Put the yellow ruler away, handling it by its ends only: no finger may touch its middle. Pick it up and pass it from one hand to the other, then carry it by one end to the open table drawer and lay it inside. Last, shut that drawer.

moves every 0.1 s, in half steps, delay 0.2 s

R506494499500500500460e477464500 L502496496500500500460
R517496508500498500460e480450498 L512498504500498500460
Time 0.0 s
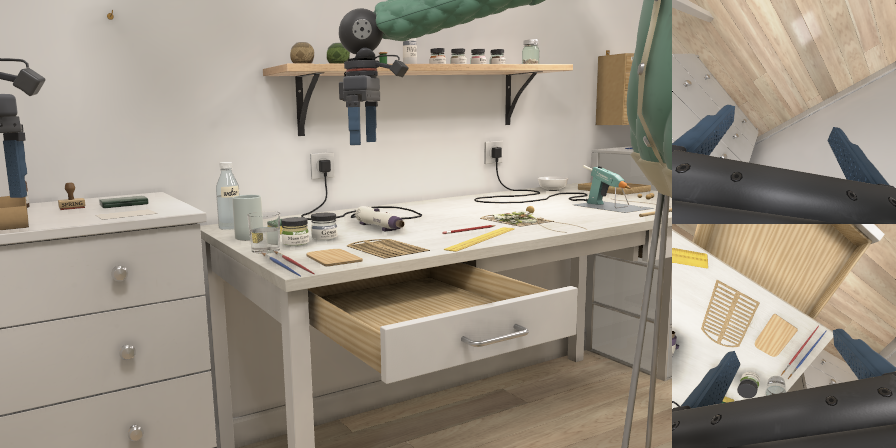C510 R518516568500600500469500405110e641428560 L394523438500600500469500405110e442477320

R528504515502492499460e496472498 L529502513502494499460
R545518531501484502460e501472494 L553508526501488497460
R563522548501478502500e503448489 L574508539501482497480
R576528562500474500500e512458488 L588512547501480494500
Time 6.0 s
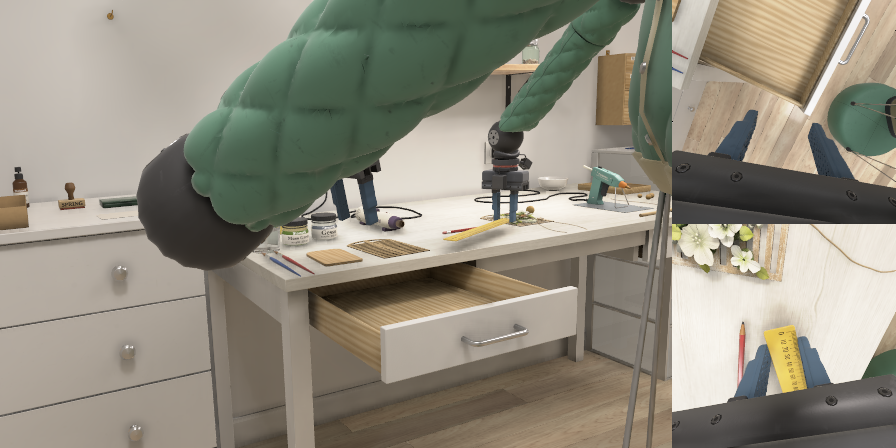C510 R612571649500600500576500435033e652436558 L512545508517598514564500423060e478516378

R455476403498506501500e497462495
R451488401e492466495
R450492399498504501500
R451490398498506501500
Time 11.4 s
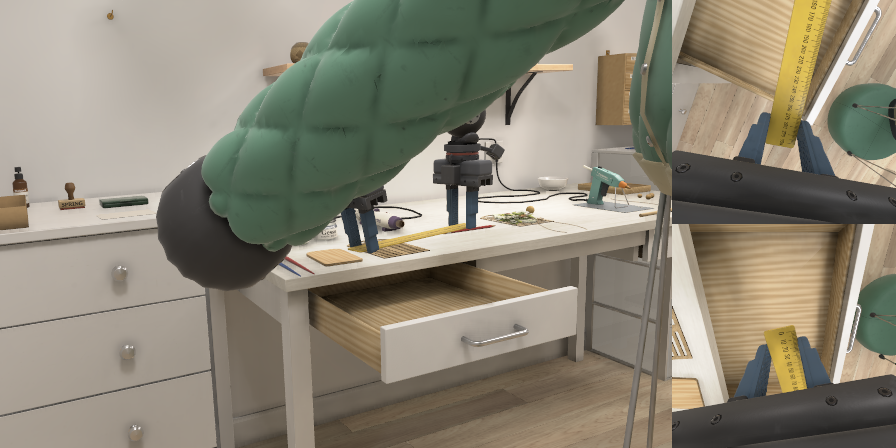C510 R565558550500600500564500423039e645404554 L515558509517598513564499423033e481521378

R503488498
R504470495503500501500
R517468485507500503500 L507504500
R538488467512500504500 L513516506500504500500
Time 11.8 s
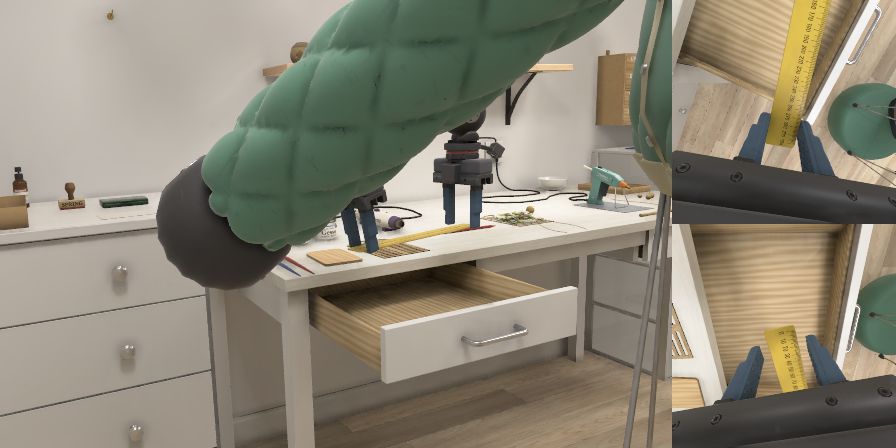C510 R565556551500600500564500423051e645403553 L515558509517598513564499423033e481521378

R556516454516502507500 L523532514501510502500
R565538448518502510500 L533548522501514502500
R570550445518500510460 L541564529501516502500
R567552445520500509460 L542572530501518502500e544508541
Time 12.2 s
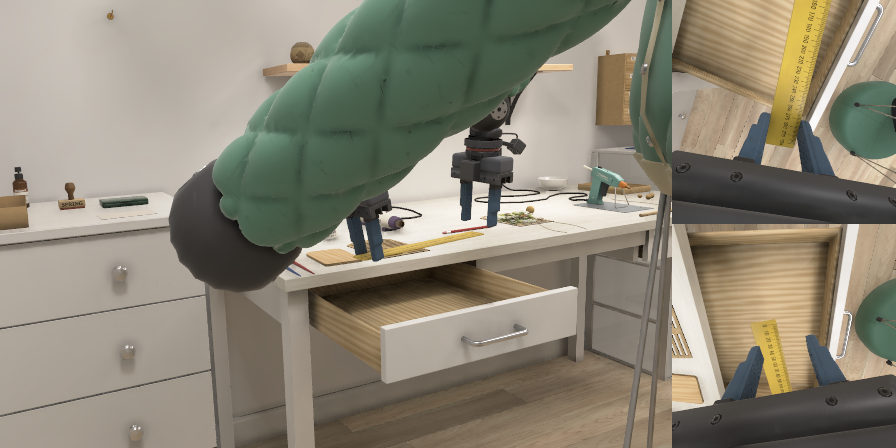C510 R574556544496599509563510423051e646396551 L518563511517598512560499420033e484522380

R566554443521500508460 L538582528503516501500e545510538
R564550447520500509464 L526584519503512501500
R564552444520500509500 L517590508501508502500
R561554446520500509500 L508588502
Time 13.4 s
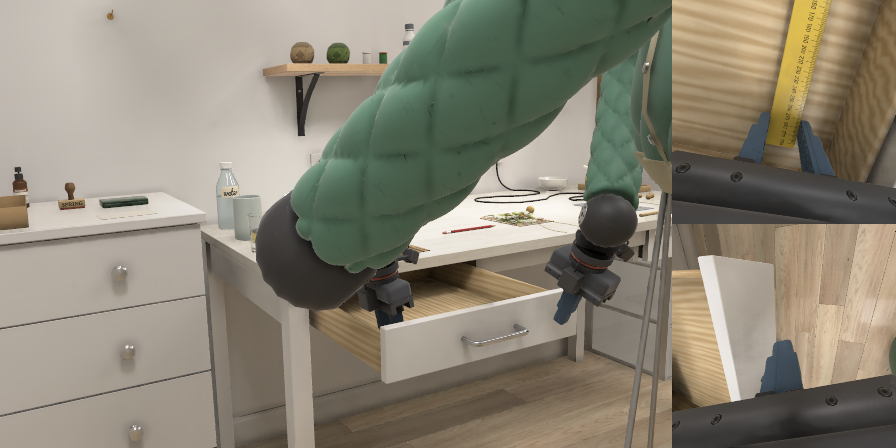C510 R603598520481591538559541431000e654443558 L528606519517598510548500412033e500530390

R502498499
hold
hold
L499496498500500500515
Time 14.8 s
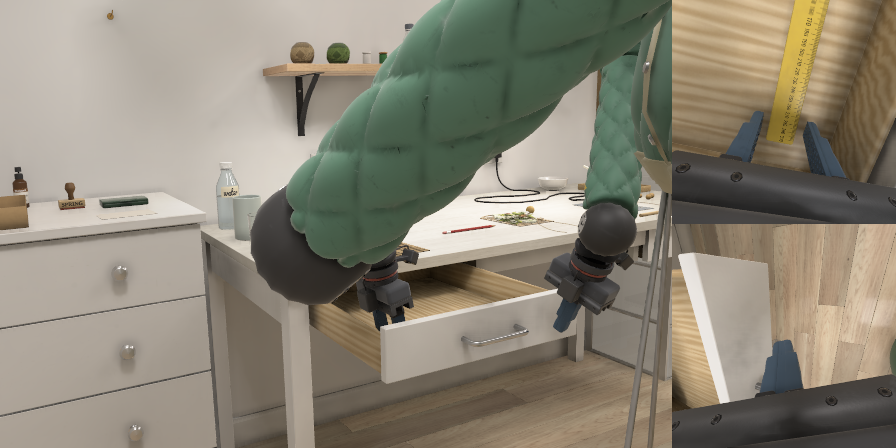C510 R603601520481591538559541431000e653447558 L528605519518598510548500412048e498528390

L501406497e475464513
L504408491e476468507
L508416479
L511432468
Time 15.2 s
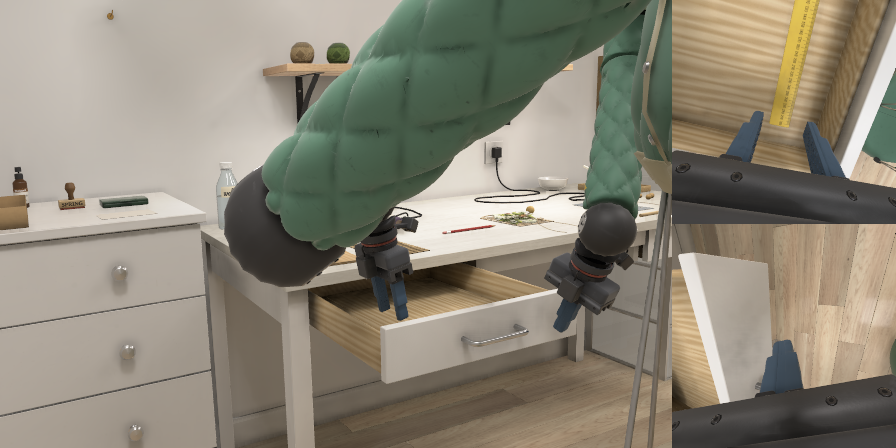C510 R603601520481591538559541431000e653447558 L528588519517598510548500412048e492523389

L510450463
L510470470
hold
L502496496
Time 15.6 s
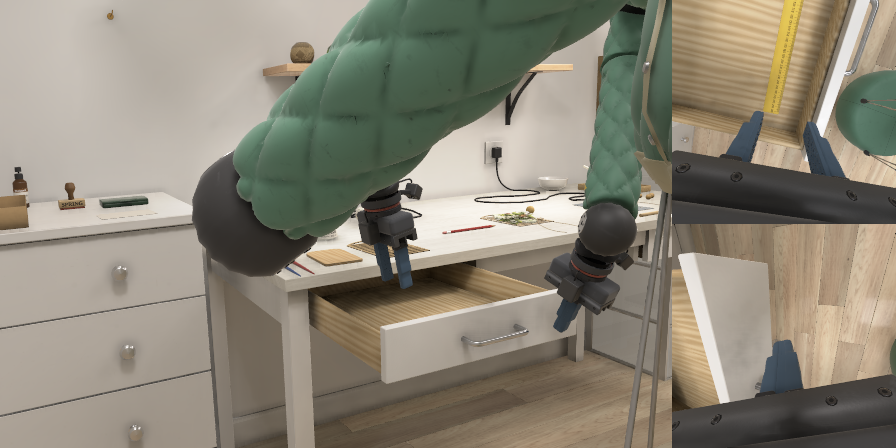C510 R603601520481591538559541431000e653447558 L529575514517598510548501412048e486520385

hold
hold
R494496513
R485496528
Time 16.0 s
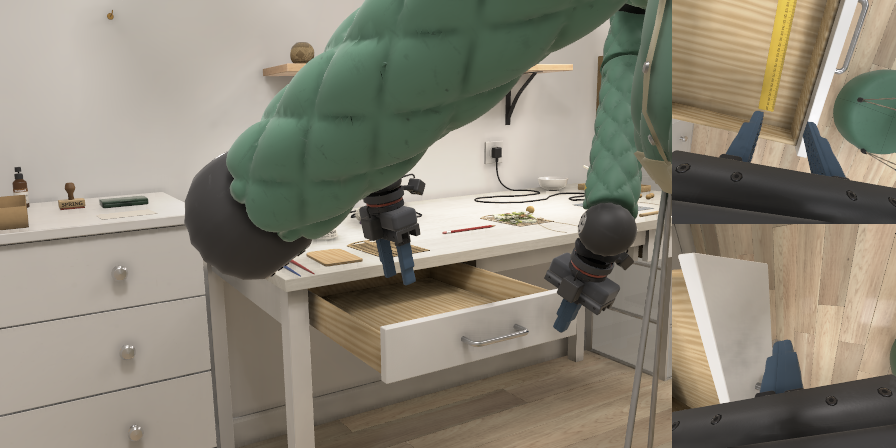C510 R603601520481591538559541431000e653447558 L530572512518598510548500412048e486520384

R480496540
R480498543503500501500
R473498555509500504500
R465498573516500507500
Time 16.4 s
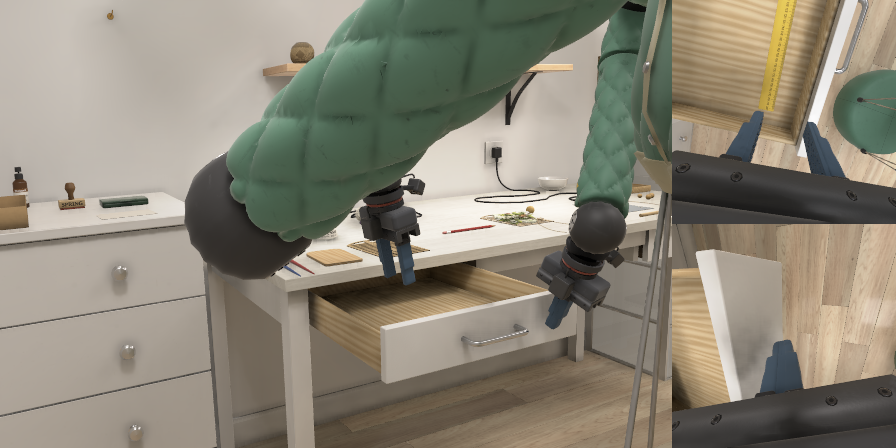C510 R601601526481591538559541431000e653445558 L530572512518598510548500412048e486520384

R457498590520500509500
R455496598522500510500
R451496600523500511500
R451494603525500513500
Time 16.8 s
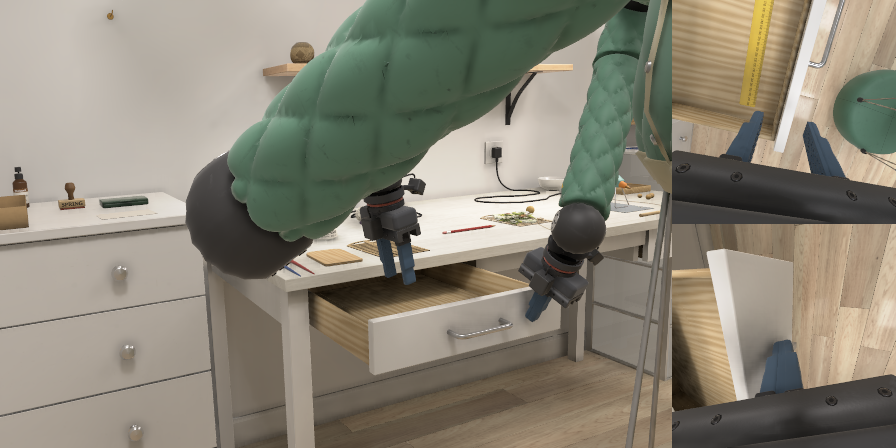C510 R594601539478587545558549435000e653445558 L530572511518598510548500412048e486520384

R451494600526500512500
R455492598525500510500
R453492599525500510500
R453490602526500512500
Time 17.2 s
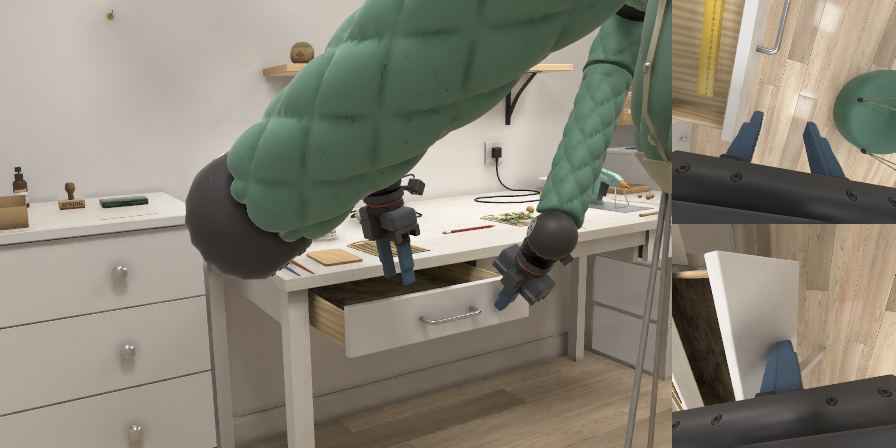C510 R584601558471577557553563443000e652448558 L530572512518598510548500412048e486520384

R455490598522500510500
R456488593517500508500 L501496497
R462488582
R469488568
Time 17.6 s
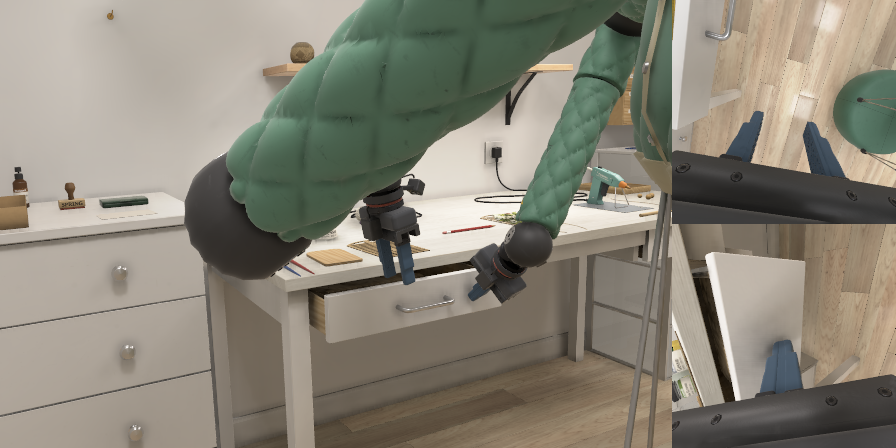C510 R574601578466565568549574453000e650454559 L530572512518598510548500412048e486520384

R477488554506500501500
R483488541
R486488534
R489488528
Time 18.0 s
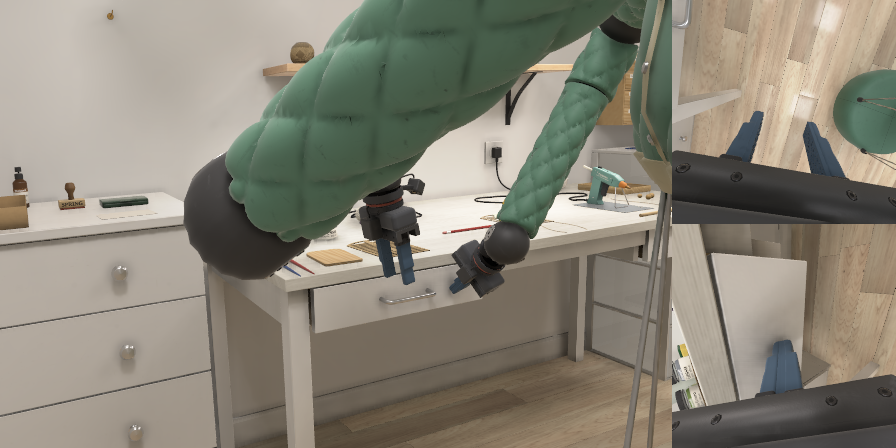C510 R568601591465563569547576455000e649456559 L530572512518598510548500412048e486520384

R494488520
hold
hold
R506484494
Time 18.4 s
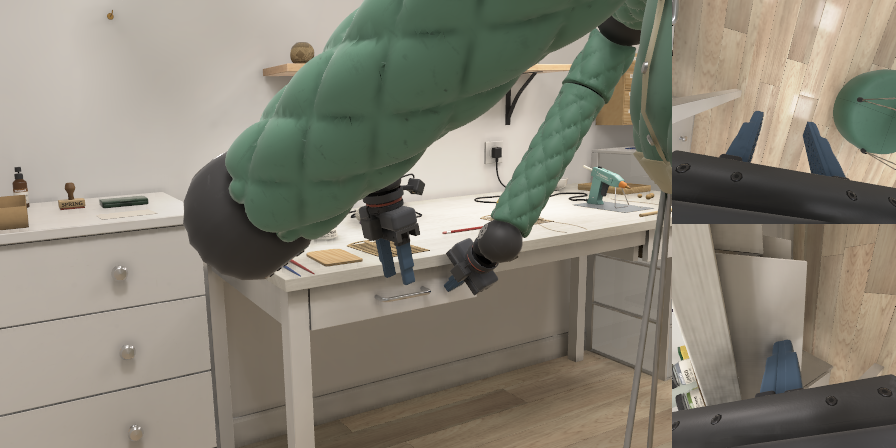C510 R566601595465563569547576455000e649457559 L530572512518598510548500412048e486520384

R516480473
R529482444
R534482430503500501540
R537482423503500501540
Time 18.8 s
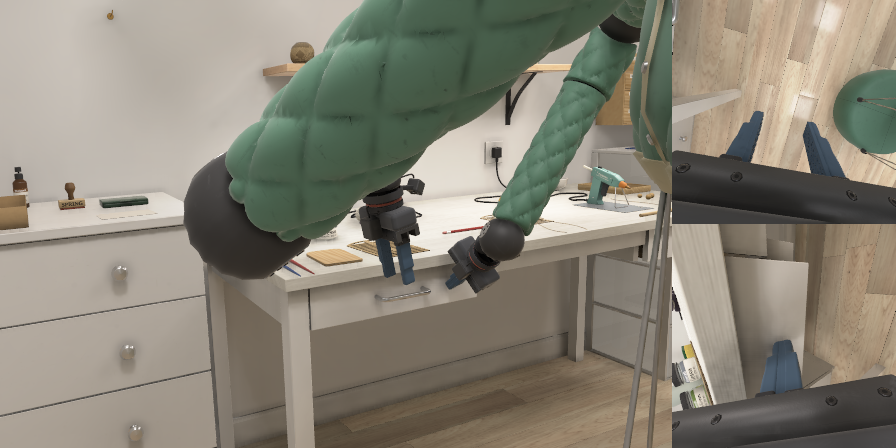C510 R567600593465562570547576456000e649455559 L530572512518598510548500412048e486520384

R536484426500500500540
R529486440500500500536
R520488457
R512492474
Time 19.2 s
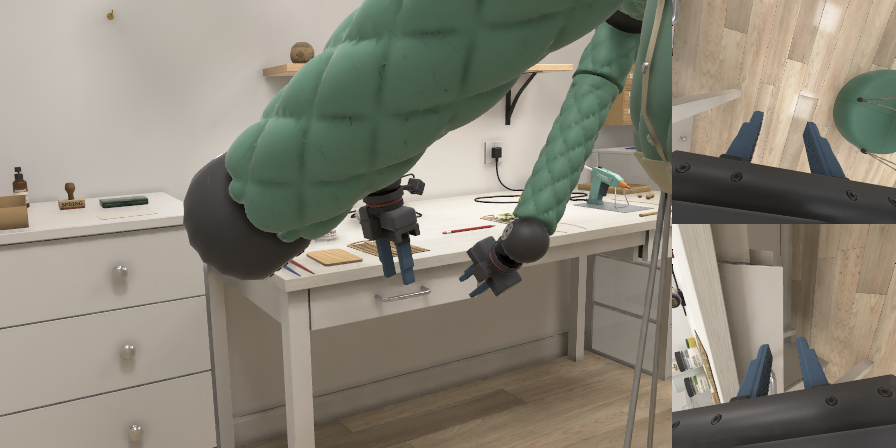C510 R575597578465561571547577456040e651451559 L530572511518598510548500412048e486520384

R505496490
hold
hold
hold
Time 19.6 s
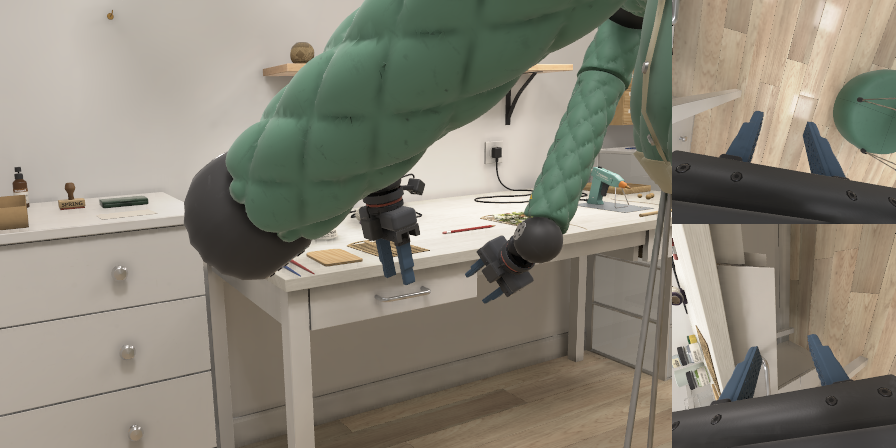C510 R577595572465561571547577457055e651450558 L530572512518598510548500412048e486520384

hold
hold
hold
hold
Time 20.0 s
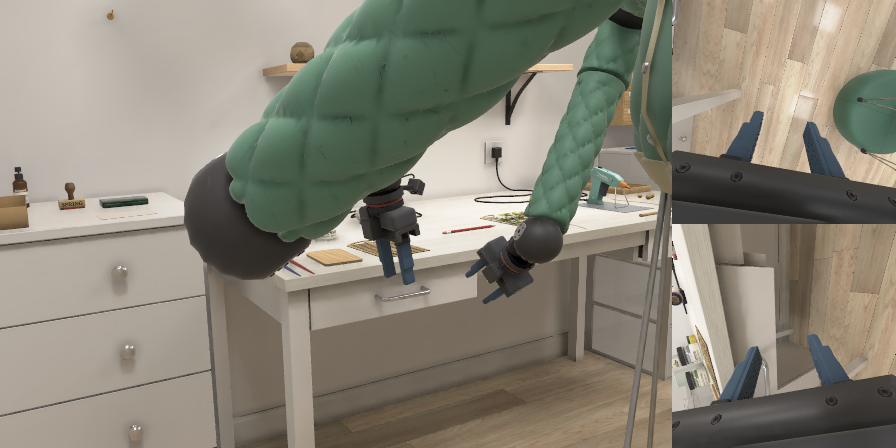C510 R577595572465561571547577457055e651450558 L530572512518598510548500412048e486520384

hold
hold
hold
hold
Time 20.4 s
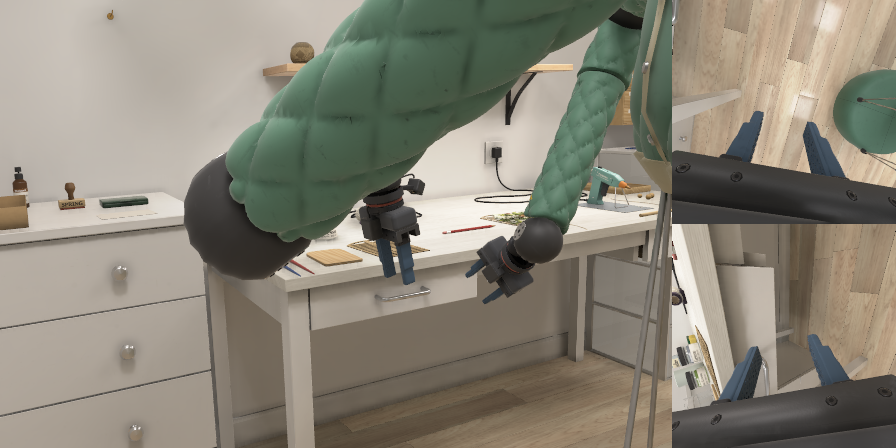C510 R577595572465561571547577457055e651450558 L530572511518598510548500412048e486520384

done
